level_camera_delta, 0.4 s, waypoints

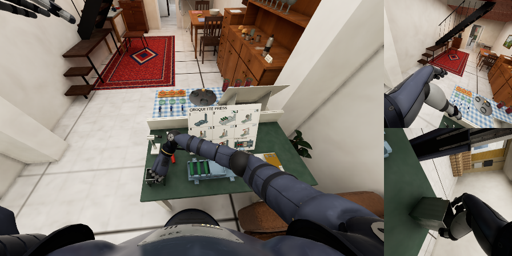R -187 653 221, -64 77 -5, 7 -1 -100, 35, tips 15 13 125, 15 82 125, 7 44 66, -10 40 59, -21 41 53. L -285 54 365, 46 65 61, 72 13 -68, 96, tips 15 12 123, 21 -106 124, 4 -106 125, -13 -107 122, -28 -104 102. Base. Head -1 52. Camera 1525, 0 78 62, 100 0 0

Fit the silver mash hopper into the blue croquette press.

R507485501500503500485t502520496i502481497m500501497r500501497l500501498 L500500500 B500500500
